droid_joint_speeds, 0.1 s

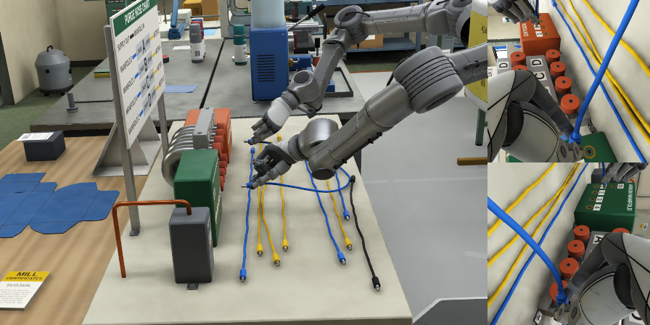R joints 71 54 -100 97 -6 -25 37, 747 -139 91, 75 -18 -64, 20 98 -4, 1, tips 17 39 135, 17 62 135, 7 49 68, -11 46 60. L joints 78 59 -111 93 -35 -18 70, 743 196 94, 77 17 -62, -20 98 3, 1, tips 16 -38 134, 17 -61 135, 7 -49 67, -11 -47 60. Torso joints 767. Base. Camera 703 1628 724, 4 -93 -37, -100 -2 -5

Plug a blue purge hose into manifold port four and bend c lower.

[0.22, -0.44, -0.13, -0.44, 0.02, 0.36, 0.03, 1.00, 0.000, 0.000, 0.000, 0.000, 0.000, 0.000, 0.000, 0.000, 0.000, 0.000, 0.000, 0.000, -0.56, -0.04, 0.99, -0.50, -0.51, 0.96, -0.17, 1.00, 0.000, 0.000, 0.000, 0.000, 0.000, 0.000, 0.000, 0.000, 0.000, 0.000, 0.000, 0.000, -0.019, 0.000, 0.000, 0.00]
